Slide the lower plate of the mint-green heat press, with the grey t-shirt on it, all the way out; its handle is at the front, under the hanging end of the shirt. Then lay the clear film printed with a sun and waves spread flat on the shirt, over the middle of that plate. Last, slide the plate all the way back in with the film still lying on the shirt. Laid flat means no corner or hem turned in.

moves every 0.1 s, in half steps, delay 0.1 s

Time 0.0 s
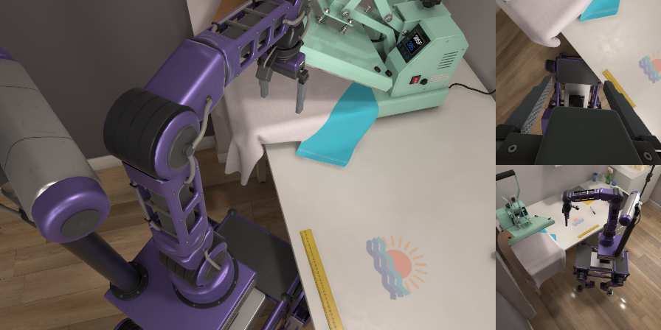C557 R513664397500600501584501445080e470589321

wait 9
Re508500497
R493510497499494497460
R477528493499482491460
R465544490499470487466
R461550491499466487500
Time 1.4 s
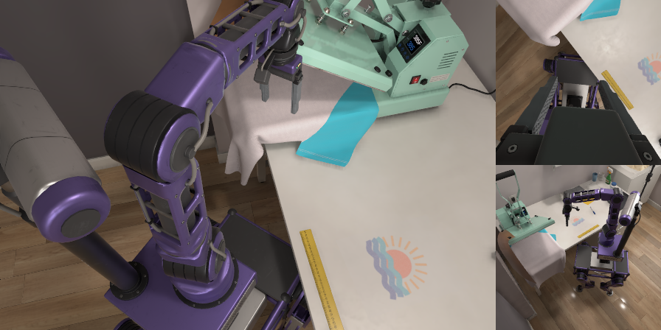C557 R511666396502600501587498450057e470589318

R459550494497466486500e503500475
R458550498498466484500e510500480
R457550504500466485500e506500490
R458550507499466487500e499500502
R457550511498468484500e496500511
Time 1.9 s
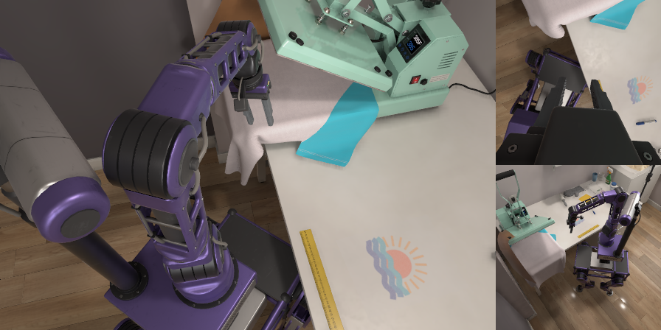C557 R500680395516599502597484480038e471589313

R457550517498470484500
R455552525499476482500
R452558535501486477500
R445564545503494471500
R444564553504496469500
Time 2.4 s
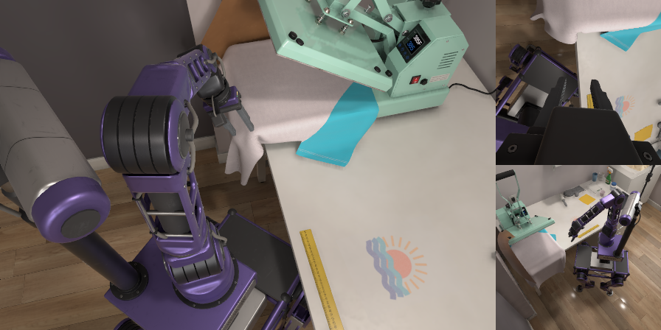C557 R488695401533594506594467503038e467589322

R446560560503496471500
R449556568505494472500e424538603
R451552573506494470500e415550600
R451550575504496469500e413562594
R453550576504496469500
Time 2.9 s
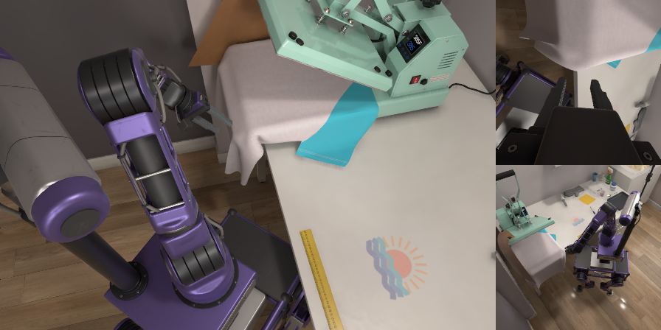C557 R473711418558581510581441506038e449598350

R451550575504494469500
R453550574504494469500
R454550577504496469500
R464552580504494469500
R480554582504494469500
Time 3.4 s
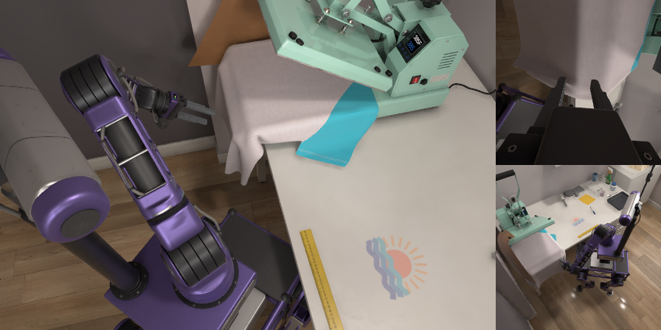C557 R460725439578560514560420507038e427623372

R502554582504494469500
R522552580503494471500
R533544567501496475500
R536530549502496479500
R527516530503496488500
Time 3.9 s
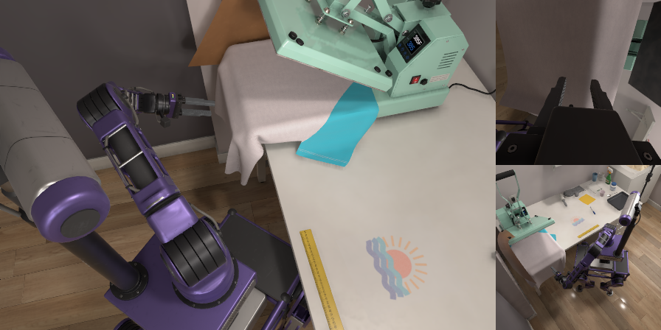C557 R461740459591537518536407507038e417655386

R514506512502498494500
R505500504
hold
hold
hold
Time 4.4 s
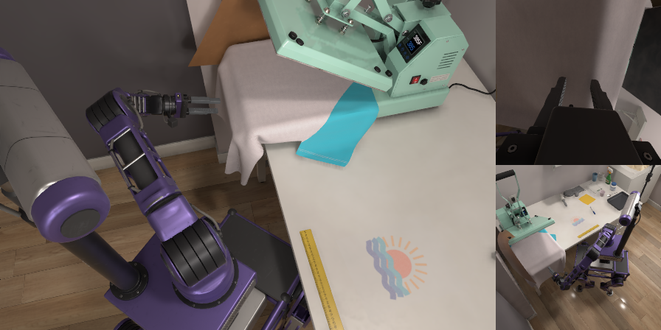C557 R464742463593531520530405506038e418662388

R516498504
R530496506
R536496508
R534496507
R534494507
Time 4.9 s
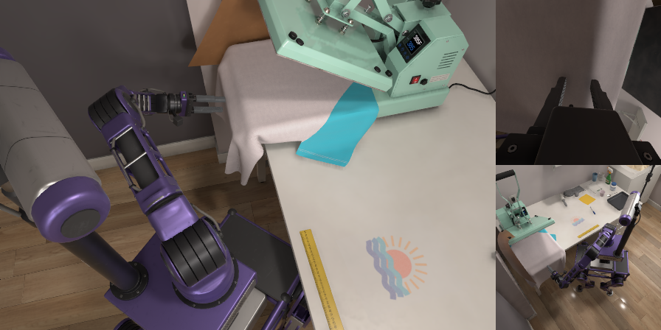C557 R470741465593531520530405506037e420660389

R538496507
R524500505
hold
hold
hold
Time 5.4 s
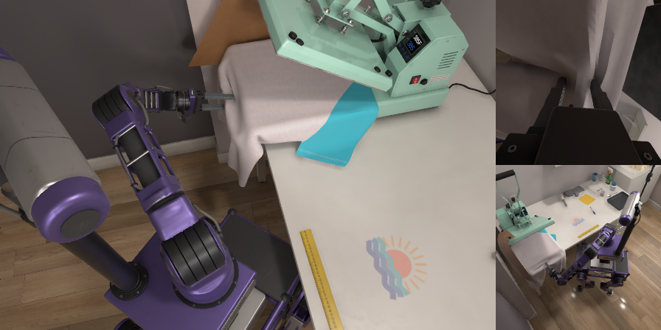C557 R476740466593530520530405506038e422659390

R502496501499500502462
R502492501
hold
R500500500
hold
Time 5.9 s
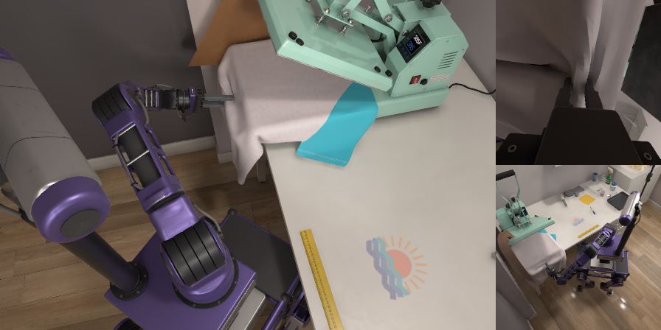C557 R476739466593531520531405506018e422658390

hold
hold
hold
R473500493
R442500488
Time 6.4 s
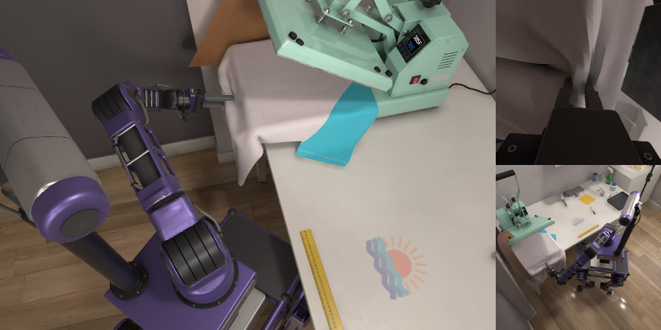C557 R476739466593531520531405506018e422658390

R409500481
R390500478
R393500477500500500500
R395500477
R393500477
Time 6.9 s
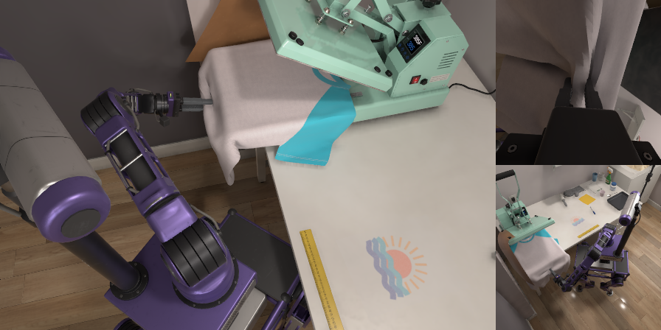C557 R456739462593531520530405506017e415661386

R395500477
R397500478
R403500479
R421500481
R443500486
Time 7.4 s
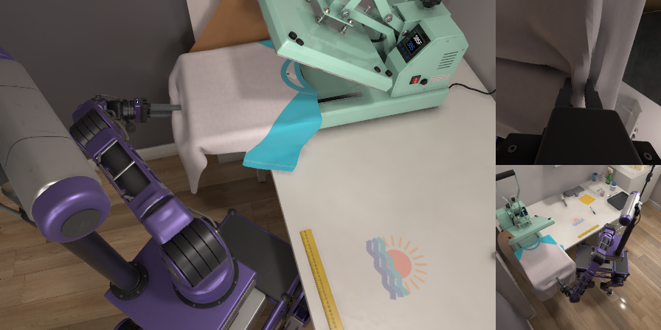C557 R431739456593531520530405506017e407669381

R461500491
R469500492
R479500494
hold
hold
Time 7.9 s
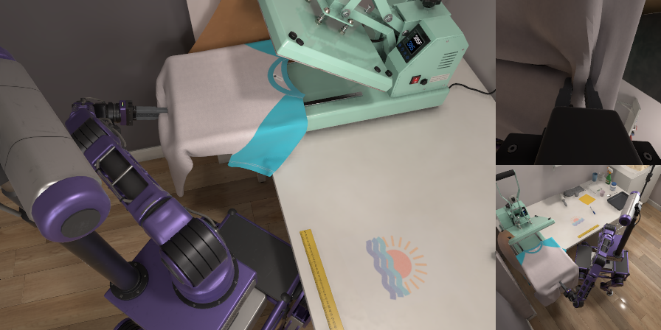C557 R422739454593531520530405506017e404674380

hold
hold
hold
hold
hold
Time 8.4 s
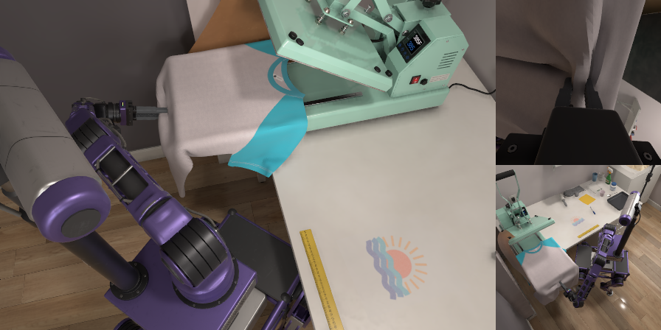C557 R422739454593531520530405506017e404674380

hold
hold
hold
hold
hold
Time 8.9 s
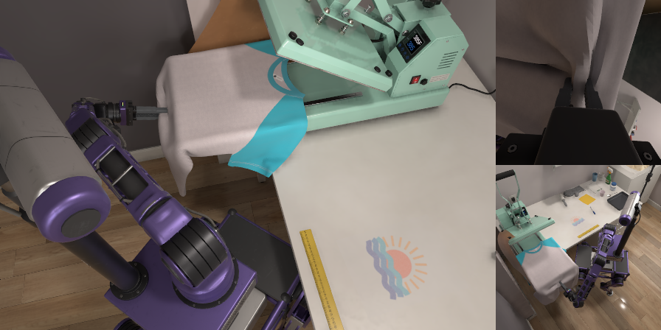C557 R422739454593531520530405506017e404674380

hold
hold
hold
hold
hold
